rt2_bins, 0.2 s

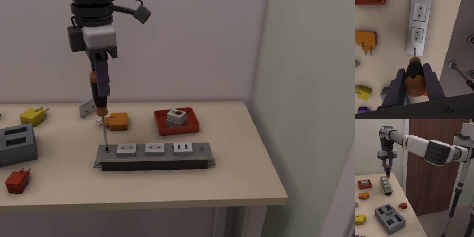R 707 23 194, 1 1 -100, -75 -66 -1, 28. Base. Camera 208 -280 474, 81 24 -53, 30 -95 2

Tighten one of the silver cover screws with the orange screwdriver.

0 127 128 128 130 129 43 212 128 128 128
